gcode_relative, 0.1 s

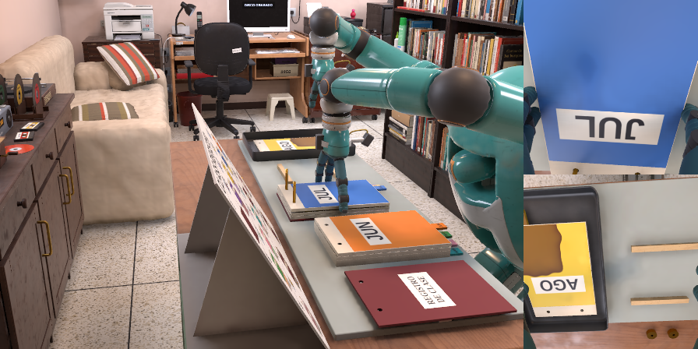R 394 -311 140, -1 0 -100, 10 100 0, 126, tips 0 -91 135, 12 90 136, -12 91 136. L 478 -21 40, 0 -1 -100, 12 99 -1, 126, tips 0 81 142, 12 -81 143, -12 -81 143. Base. Camera 932 1011 488, -26 -90 -34, -96 27 0

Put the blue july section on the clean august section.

T2 G91 G1 X0.0 Y0.1 Z-0.6
